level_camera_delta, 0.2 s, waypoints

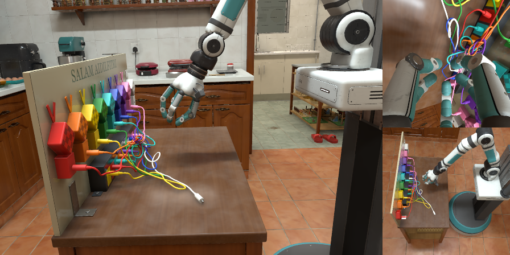R -66 234 908, -50 87 0, -71 -40 58, 33, tips 0 -25 146, 24 -8 146, 15 20 147, -14 20 146, -24 -8 147. Base. Camera 1184, -1 28 96, 100 4 0

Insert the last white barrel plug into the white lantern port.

R519513444483523489501t500500500i501500500m500500500r500500500l500500500 B500500500
